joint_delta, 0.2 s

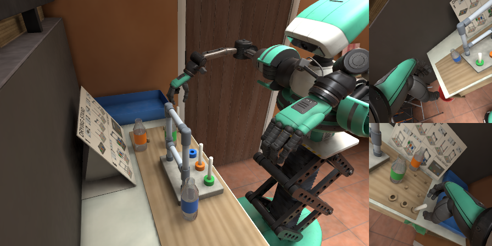R joints 87 102 -77 123 76 -57 30, 442 -406 160, 0 1 -100, 100 -4 0, 41, tips 15 19 124, 24 75 125, 6 75 125, -10 40 66, -21 39 60. L joints 151 76 -113 127 89 -80 48, 438 248 319, 0 0 -100, -100 4 0, 60, tips 15 -9 124, 21 -84 126, 4 -84 126, -13 -85 122, -27 -87 109. Torso joints 226. Camera 811 553 639, -33 -79 -51, -92 38 1

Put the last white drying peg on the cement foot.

R493500494500490510505499t500500500i500500500m500500500r500500500l500500500 Lt500500500i500500500m500500500r500500500l500500500
